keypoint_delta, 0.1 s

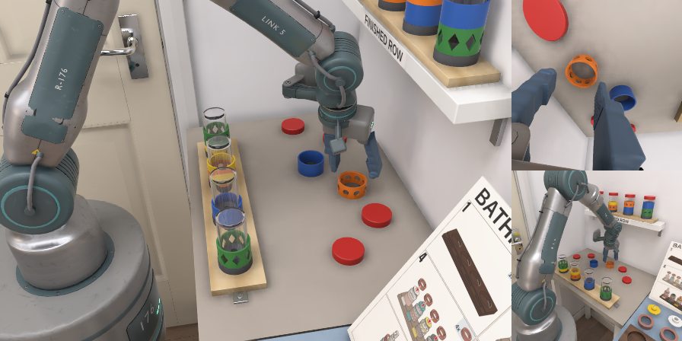R 132 582 801, 8 97 25, -92 -3 40, 63. Camera 639, -3 59 80, 100 5 0

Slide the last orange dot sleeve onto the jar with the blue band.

R501517500
